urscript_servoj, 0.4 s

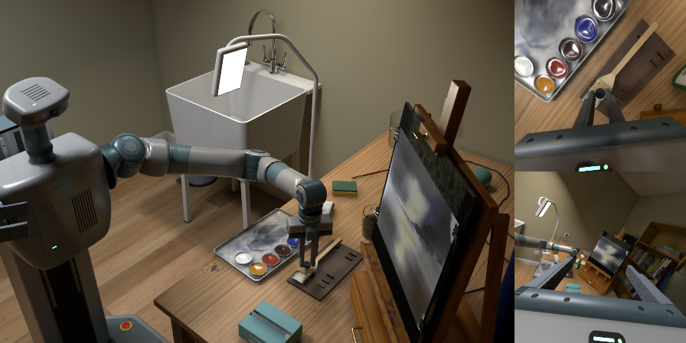R joints 70 55 -1 120 -66 71 -10, 459 -235 597, 42 91 -7, 87 -38 33, 128. L joints 55 59 -43 94 -107 106 163, 591 480 62, 0 0 -100, 68 73 0, 24. Torso joints 601. Base. Camera 1231 -493 1147, -55 63 -54, 76 65 -1
servoj([1.2219, 0.9513, -0.0171, 2.1027, -1.1577, 1.2329, -0.1812]) # right
rq_move(0) # right
servoj([0.9535, 1.0238, -0.7462, 1.6470, -1.8673, 1.8554, 2.8389]) # left
rq_move(208) # left
set_torso([0.601])
set_base([0.000, 0.000, 0.0000])

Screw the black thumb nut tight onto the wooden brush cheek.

servoj([0.9434, 1.0200, -0.7535, 1.6430, -1.8781, 1.8474, 2.8374]) # left
rq_move(217) # left
set_base([0.000, 0.000, -0.0003])
